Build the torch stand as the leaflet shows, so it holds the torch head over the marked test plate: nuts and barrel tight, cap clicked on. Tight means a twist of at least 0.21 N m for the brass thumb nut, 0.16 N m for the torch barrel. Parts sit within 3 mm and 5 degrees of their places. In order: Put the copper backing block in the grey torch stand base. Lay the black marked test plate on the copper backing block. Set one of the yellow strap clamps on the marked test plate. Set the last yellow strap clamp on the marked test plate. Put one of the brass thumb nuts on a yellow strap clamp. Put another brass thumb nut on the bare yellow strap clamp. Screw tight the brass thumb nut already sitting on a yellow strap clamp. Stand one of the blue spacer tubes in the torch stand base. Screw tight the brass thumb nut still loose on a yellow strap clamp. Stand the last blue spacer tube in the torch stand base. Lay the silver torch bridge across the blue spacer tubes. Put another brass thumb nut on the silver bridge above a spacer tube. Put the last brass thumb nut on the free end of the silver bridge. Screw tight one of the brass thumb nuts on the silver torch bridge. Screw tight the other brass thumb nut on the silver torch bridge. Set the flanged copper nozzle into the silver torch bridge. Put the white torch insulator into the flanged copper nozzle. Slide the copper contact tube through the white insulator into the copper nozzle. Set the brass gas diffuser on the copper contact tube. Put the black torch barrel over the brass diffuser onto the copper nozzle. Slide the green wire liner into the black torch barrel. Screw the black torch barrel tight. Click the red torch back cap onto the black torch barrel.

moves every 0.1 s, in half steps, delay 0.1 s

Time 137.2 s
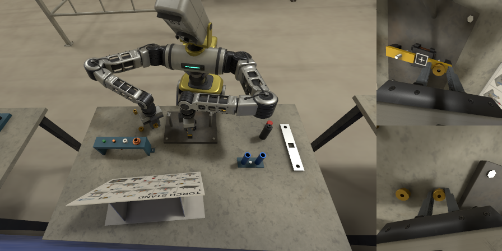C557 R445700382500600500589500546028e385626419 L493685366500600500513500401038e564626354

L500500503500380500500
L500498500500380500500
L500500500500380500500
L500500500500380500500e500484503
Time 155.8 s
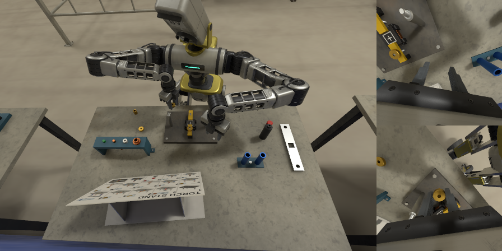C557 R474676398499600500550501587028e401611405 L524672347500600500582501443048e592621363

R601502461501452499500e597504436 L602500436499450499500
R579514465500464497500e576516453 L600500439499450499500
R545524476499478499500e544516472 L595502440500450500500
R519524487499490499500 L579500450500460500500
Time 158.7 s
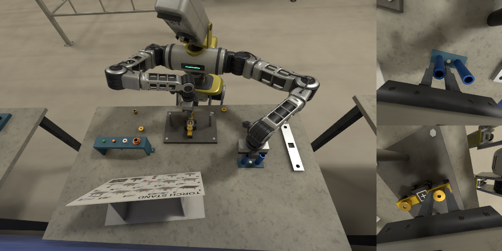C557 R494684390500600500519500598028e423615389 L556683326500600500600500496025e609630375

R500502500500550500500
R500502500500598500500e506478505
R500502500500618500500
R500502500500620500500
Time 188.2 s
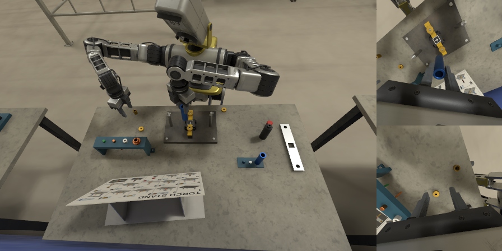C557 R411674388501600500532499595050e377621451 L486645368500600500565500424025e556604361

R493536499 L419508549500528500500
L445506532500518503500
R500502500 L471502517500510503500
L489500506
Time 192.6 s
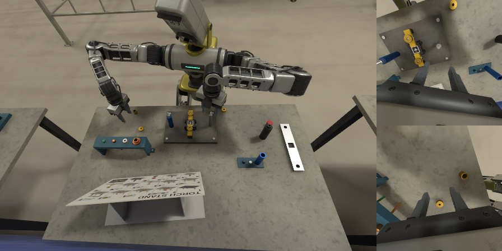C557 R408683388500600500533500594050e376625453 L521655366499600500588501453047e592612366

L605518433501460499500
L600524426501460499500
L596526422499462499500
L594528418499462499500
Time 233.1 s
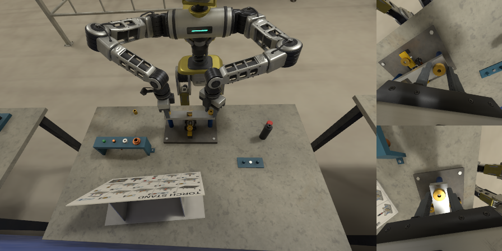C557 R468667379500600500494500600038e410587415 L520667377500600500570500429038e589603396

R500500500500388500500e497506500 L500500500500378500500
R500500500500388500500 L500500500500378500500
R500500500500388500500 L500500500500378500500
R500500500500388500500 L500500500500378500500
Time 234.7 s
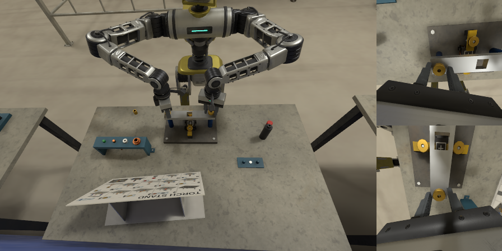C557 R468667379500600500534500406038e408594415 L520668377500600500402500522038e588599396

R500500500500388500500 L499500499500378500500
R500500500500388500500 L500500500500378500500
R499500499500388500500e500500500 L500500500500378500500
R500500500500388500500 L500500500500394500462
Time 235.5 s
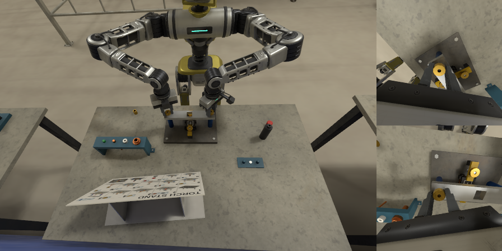C557 R468667379500600499595500531028e407597415 L520668377500600500420500440029e588597396

R500500500500614500500 L500500500500622500500
R500500500500622500500 L500500500500614500500
R500500500500622500500e504492498 L500500500500572500500
R500500500500622500500 L500500500500526500500
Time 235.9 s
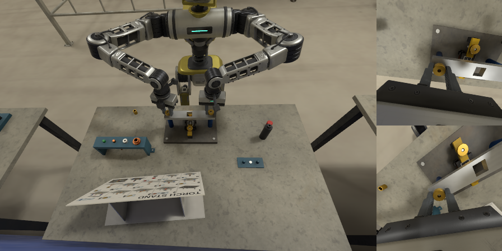C557 R468667379500600500588500453028e407596415 L520668377500600500402500519029e588598396

R500500500500622500500
R500500500499622499500 L500500500500508500500
R500500500499622499500e501490501 L500500500500550500500
R500500500500622500500 L500500500500596500500
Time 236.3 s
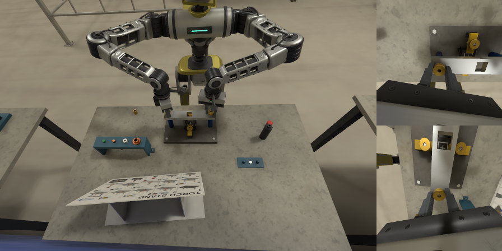C557 R468667379500600500529500404028e407595415 L520668377500600500403500526029e588599396

R500500500500622500500 L500500500500616500500
R500500500500622500500 L500500500500620500500
R501500499499622499500e503490500 L500500500500622500500e497500500
R501500499500622500500 L500500500500622500500
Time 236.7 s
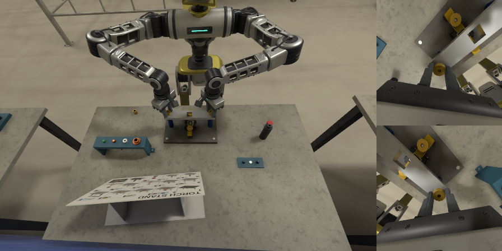C557 R468667379500600500434500425028e408594415 L520668377500600500459500591029e589600396

R501500499500622500500 L500500500500622500500
R500500500500622500500e501490501 L500500500500622500500
R500500500499622499500 L500500500500622500500
R500500500500622500500 L500500500500622500500
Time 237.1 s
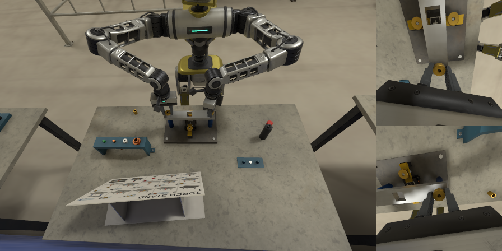C557 R468667379500600500400500505028e408592415 L520668377500600500546500589029e589601396

R500500500500622500500e506488500 L500500500500622500500
R500500500500622500500 L500500500500622500500
R500500500500622500500 L500500500500622500500e500498500
R500500500500622500500 L500500500500622500500
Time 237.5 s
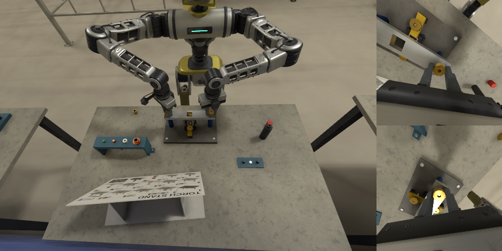C557 R468667379500600500433500574028e409589415 L520668377500600500596500530029e589602396

R500500500500620500500 L500500500500622500500
R500500500500612500500 L500500500500622500500
R500500500500572500500 L500500500500622500500
R500500500500528500500 L500500500500614500500
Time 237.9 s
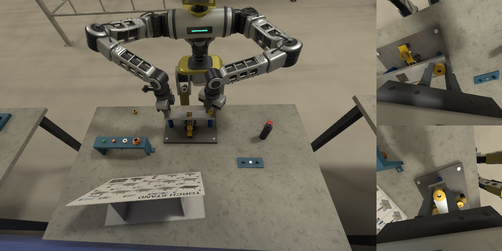C557 R468667379500600500521500598028e410588415 L520668377500600500576500435029e589603396

L500500500500572500500
hold
L500500500500504500500
hold
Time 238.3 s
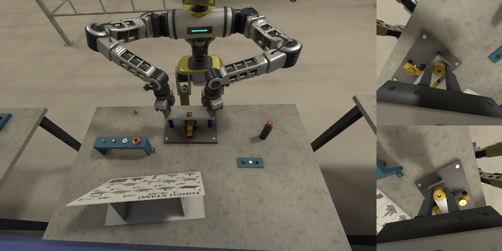C557 R468667379500600500526500597028e410588415 L520668377500600500542500409029e589604396

L500500500500492500510
L500500500500450500509e501490501
R500500500500492500510e503494500 L500500500500406500500
R500500500500450500509e504496498 L500500500500384500500
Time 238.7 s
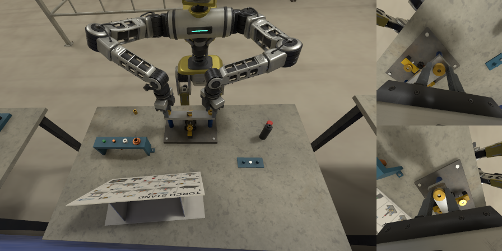C557 R468667379500600500525500597029e410588415 L520668377500600500562500422038e589603396

R500500500500406500500 L500500500499380501500
R500502500500384500500 L500500500500380500500
R499500499500380500500 L500500500500380500500
R499500499500380500500 L500500500500380500500
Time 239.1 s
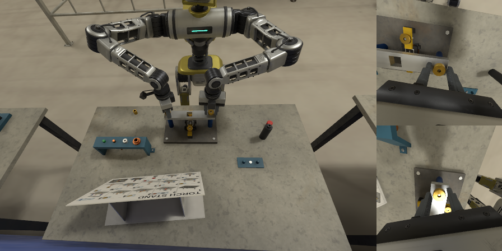C557 R468667379500600500459500591037e410589415 L520668377500600500600500498038e589602396

R500500500500380500500e497506500 L500500500500380500500
R500500500499378501500 L500500500500380500500
R500500500500378500500 L499500501500380500500
R500500500500380500500 L500500500500378500500
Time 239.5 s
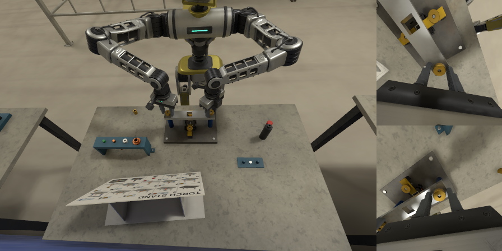C557 R468667379500600500403500525037e409591415 L520668377500600500564500576038e589602396

R500500500500380500500e497504500 L500500500500378500500e499490501
R500500500500378500500 L500500500500380500500
R500500500500378500500 L500500500500380500500
R500500500500380500500 L500500500499380501500
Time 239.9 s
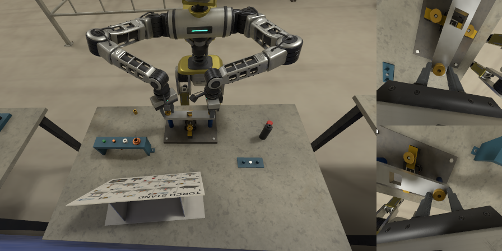C557 R468667379500600500420500440037e408592415 L520668377500600500481500598038e588600396

R500500500500380500500e500502500 L500500500500380500500
R500500500500380500500 L500500500500380500500
R500500500500380500500 L500500500500380500500e497490500
R500500500500378500500 L500500500500380500500
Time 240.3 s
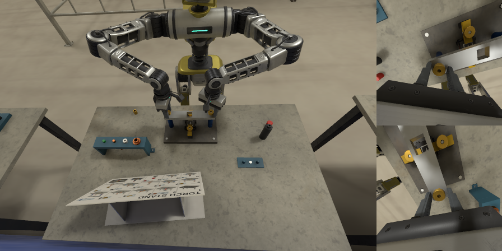C557 R468667379500600500496500400037e408594415 L520668377500600500412500547038e588600396

R500500500500378500500 L500500500500378500500
R500500500500380500500 L500500500500378500500
R500500500500380500500e500502500 L500500500500380500500e494488500
R500500500501380501500 L499500501500380500500
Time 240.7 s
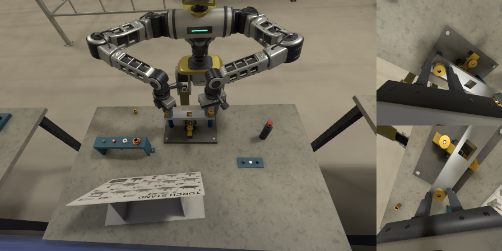C557 R468667379500600500575499434037e407596415 L520668377500600500408500460038e588598396

R500500500500378500500 L500498500500380500500
R500500500500378500500 L500500500500380500500
R500500500500380500500e500500500 L500500500500396500462
R500500500500380500500 L500500500500478500500
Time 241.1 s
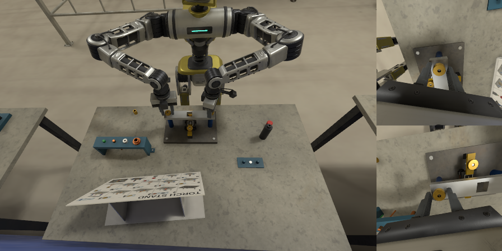C557 R468667379500600500600500507037e407597415 L520668377500600500462500407038e588596396

R500500500499396501462 L500500500500558500500
R500500500499478501500 L500500500500562500500
R500500500500568500500 L500500500500528500500
R500500500500612500500e504492498
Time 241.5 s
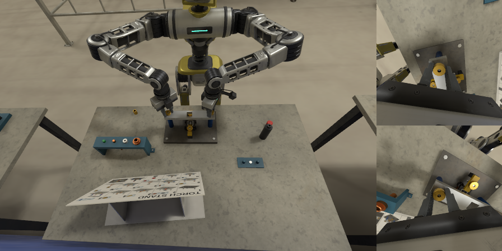C557 R468667379500600500584500555029e407598415 L520668377500600500451500413029e588597396

R500500500500620500500 L500500500500508500500
R500500500500620500500 L500500500500548500500
R500500500500622500500e503492500 L500500500500594500500e500500500
R500500500500622500500 L500500500500616500500
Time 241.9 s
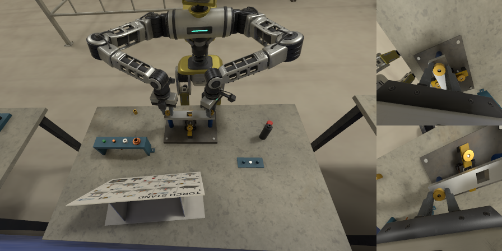C557 R468667379500600500596500470029e407597415 L520668377500600500431500428029e588597396

R500500500500620500500 L500500500500620500500
R500500500500620500500 L500500500500620500500
R500500500499620499500e501490501 L500500500500620500500
R500500500499622499500 L500500500500622500500
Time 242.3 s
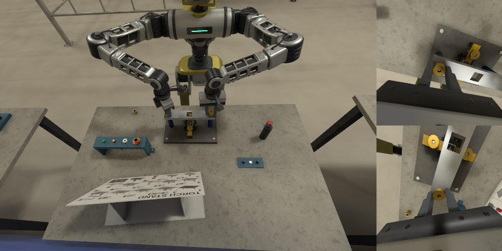C557 R468668379500600500537500407029e407596415 L520668377500600500400500507029e588598396

R500500500500622500500 L500500500500622500500
R500500500500620500500 L500500500499620499500e500498500
R501500499499620499500 L500500500499620499500
R501500499499620499500e501488501 L500500500500622500500
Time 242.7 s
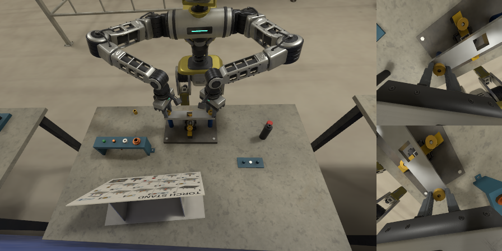C557 R468668379500600500451500413029e408594415 L520668377500600500443500582029e588600396

R501500499500622500500 L500500500500622500500
R501500499500622500500 L500500500500620500500
R501500499500620500500 L499500501500620500500
R501500499499620499500e501490501 L499500501500620500500
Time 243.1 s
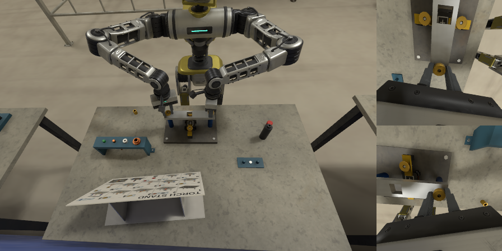C557 R468668379500600500401500484029e408592415 L520668377500600500528500596029e589601396

R501500499499620499500 L499500501500622500500
R501500499500622500500 L499500501500622500500
R499500499500622500500e506488500 L499500501500620500500
R499500499500620500500 L499500501500620500500
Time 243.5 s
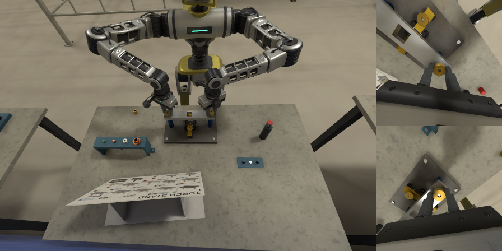C557 R468668379500600500425500567029e409591415 L520668377500600500592500538029e589602396

R499500499500620500500 L499500501500622500500e496498499
R500500500500622500500 L499500501501622499500
R500500500500614500500 L500500500500620500500
R500500500500572500500 L501500501500620500500
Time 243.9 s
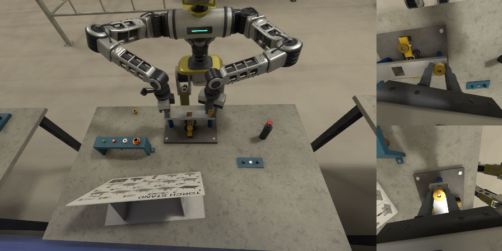C557 R468668379500600500494500600029e410588415 L520668377500600500593500462029e589603396

L501500501500614500500
L501500501500572500500
L500500500500526500500
hold
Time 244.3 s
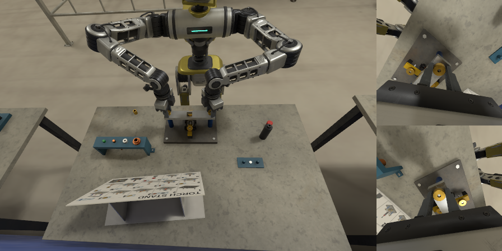C557 R468668379500600500525500597029e410588415 L520668377500600500542500409029e589604396

hold
L500500500500450500510
R500500500500492500510 L501500501500402500509e497488500
R500500500500452500509e500498500 L501500501500382500500
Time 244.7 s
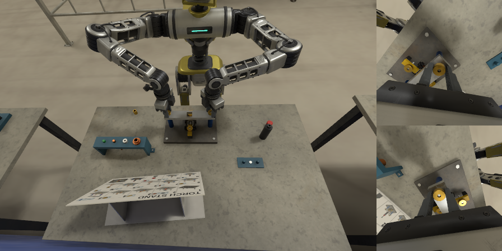C557 R468668379500600500524500597029e410588415 L520668377500600500561500421039e589604396

R500500500500406500500 L500500500500380500500
R500500500500384500500 L499500499500380500500
R500502500500382500500 L500500500500380500500
R499500499500382500500 L500500500500380500500
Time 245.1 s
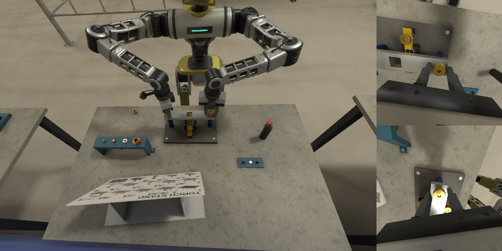C557 R468668379500600500459500591038e410589415 L520668377500600500600500497038e589602396

R500500500500380500500e500502500 L500500500500380500500
R500500500499380501500 L500500500500380500500
R500500500500380500500 L500500500500380500500
R500500500500380500500 L500500500500380500500
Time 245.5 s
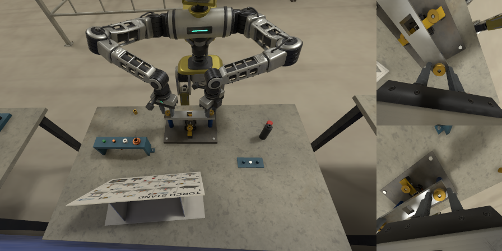C557 R468668379500600500403500526038e409591415 L520668377500600500565500576038e589602396

R500500500500380500500 L500500500500380500500e501490501
R500500500500380500500 L500500500500380500500
R500500500500380500500e496504502 L500500500500380500500
R500500500500380500500 L500500500499380501500
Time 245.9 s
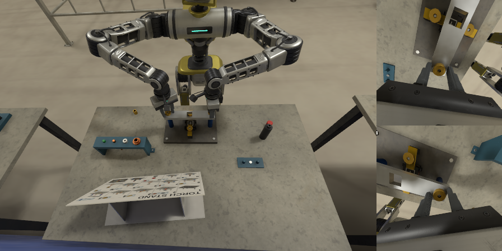C557 R468668379500600500419500442038e408593415 L520668377501600500483500598038e588601396

R500500500500380500500 L500500500499380501500
R500500500500382500500e496506502 L500500500500380500500
R500500500500382500500 L500500500500380500500
R500500500500380500500 L500500500500380500500e497490500
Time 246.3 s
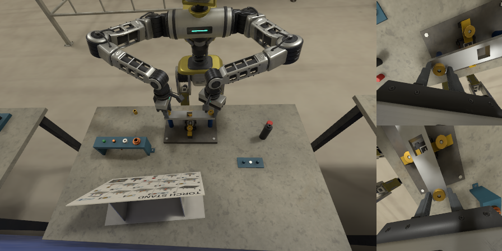C557 R468668379500600500493500400038e408594415 L520668377500600500413500549038e588600396

R500502500500380500500 L500500500500380500500
R500500500500380500500e500502500 L500500500500380500500
R500500500500380500500 L500500500500380500500
R500500500500380500500 L500500500500380500500
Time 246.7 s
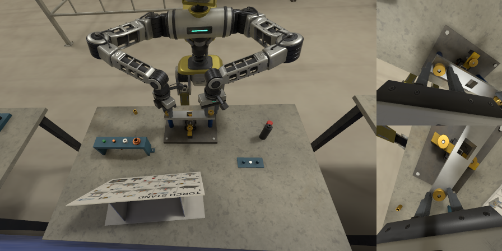C557 R468668379500600500573500432038e407596415 L520668377500600500407500463038e588598396

R500500500500382500500 L499500501500396500462e497490500
R500500500500382500500 L500500500500478500500
R500500500499396501462 L500500500500566500500
R500500500499476501500e504494498 L500500500500610500500
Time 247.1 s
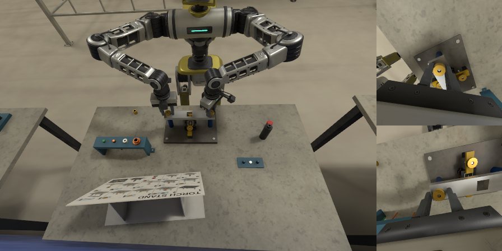C557 R468668379501600500599499512037e407597415 L520668377500600500429500429029e588597396

R500500500501566501500 L500500500500610500500
R500500500500610500500 L500500500500570500500
R500500500500618500500 L500500500500526500500
R500500500500618500500e503492500
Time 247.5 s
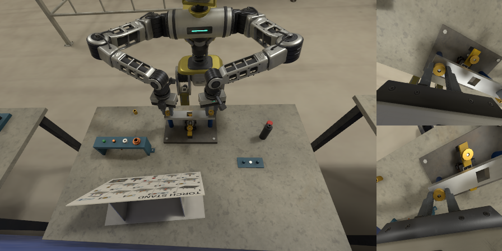C557 R468668379500600500595500467029e407596415 L520668377500600500401500484028e588599396

R500500500500618500500 L500500500500508500500
R500500500500618500500 L500500500500548500500
R500500500500618500500 L500500500500592500500e500498500
R500500500499618499500 L500500500500614500500
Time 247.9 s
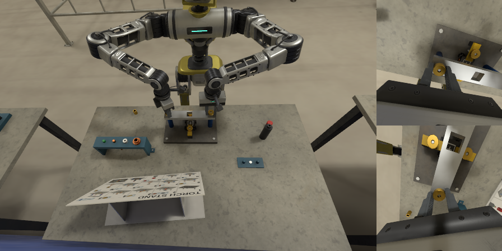C557 R468668379500600500546500411029e407595415 L520668377500600500400500499028e588599396

R500500500499618499500e501490501 L500500500500618500500
R500500500500620500500 L500500500500618500500
R500500500500620500500 L500500500500618500500
R501500499500618500500 L500500500500618500500
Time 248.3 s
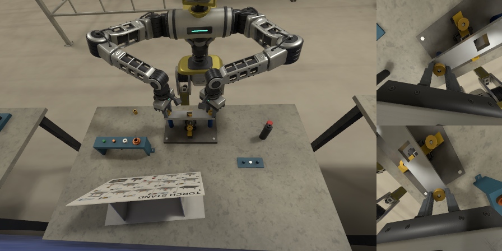C557 R468668379500600500451500413029e408594415 L520668377500600500442500582028e588600396

R501500499500618500500e504492498 L500500500500620500500
R501500499500618500500 L500500500500620500500
R500500500499618499500e506488500 L499500501500618500500
R500500500500618500500 L499500501500618500500
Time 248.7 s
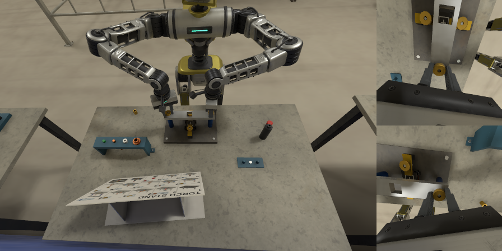C557 R468668379500600500404500471029e408593415 L520668377500600500515500599028e589602396

R500500500500618500500 L499500501500618500500e500500500
R500500500500620500500 L499500501500618500500
R501500501500612500500 L499500501500620500500
R501500501500572500500 L500500500500622500500
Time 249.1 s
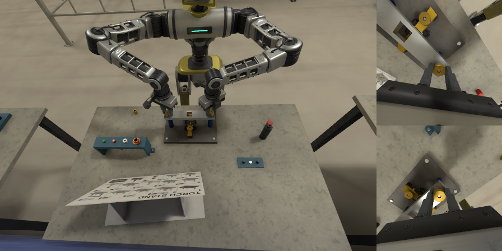C557 R468668379500600500422500562029e409591415 L520668377500600500590500543029e589602396

L501500499500614500500
R500500500500506500500 L500500497500572500500
hold
L500500500
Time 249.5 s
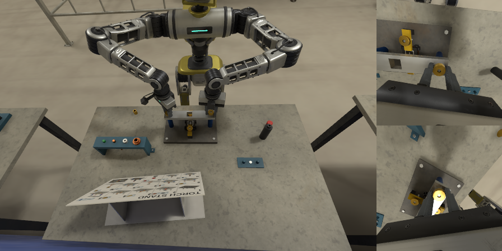C557 R468668379500600500436500577028e409591415 L520668377500600500598500481029e589603396

hold
hold
R499500499500522500500 L500500500500524500500e501490501
R499500499500544500500e501490501 L500500500500546500500
R500500500500554500500 L500500500500554500500
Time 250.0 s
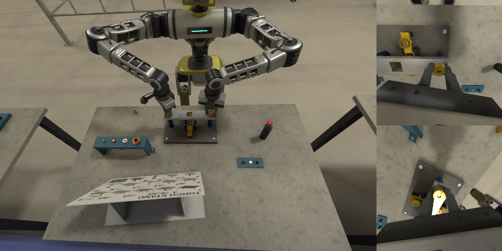C557 R468668379500600500445500583029e409591415 L520668377500600500595500470030e589603396

R500500500500554500500 L500500500500554500500
R500500500500554500500 L500500500500554500500
R500500500500554500500 L500500500500552500500
R500500500500554500500 L500500500500554500500
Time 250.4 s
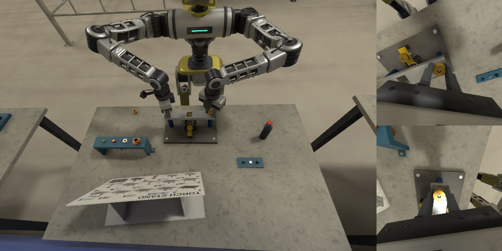C557 R468668379500600500476500597029e409589415 L520668377500600500579500439029e589603396

R500500500500550500500 L500500500500552500500
R500500500500532500500 L500500500500532500500
L500500500500512500500
hold
